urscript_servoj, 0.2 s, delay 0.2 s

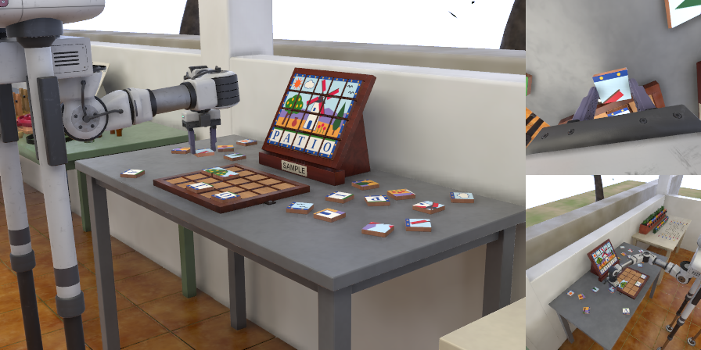R joints 10 94 -92 83 -87 89 -3, 742 308 69, 1 0 -100, 97 -23 1, 55. Torso joints 592. Base. Camera -317 -1448 512, 57 78 -25, 80 -60 -3
servoj([0.1712, 1.6399, -1.5988, 1.4460, -1.5106, 1.5465, -0.0609])
rq_move(127)
set_torso([0.592])
set_base([0.000, 0.000, 0.0000])

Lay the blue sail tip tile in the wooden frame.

servoj([0.3396, 1.6513, -1.5999, 1.5597, -1.4972, 1.5397, 0.1862])
rq_move(138)
